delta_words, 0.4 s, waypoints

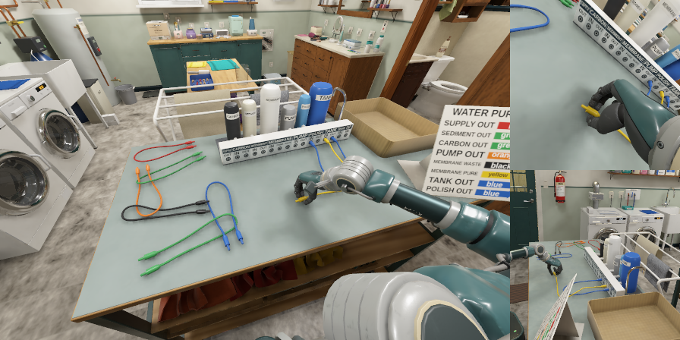R 163 506 403, -6 100 -2, -40 -1 92, 17, tips 15 31 124, 24 63 125, 6 62 124, -10 40 66, -21 39 59. Base. Head -36 43. Camera 1380, 0 68 73, 100 0 0

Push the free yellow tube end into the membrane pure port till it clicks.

R right 1 down 6 tipaway 0 close 17t502519494i499490497m500492497r500500495l501501496 B500500500 E500500
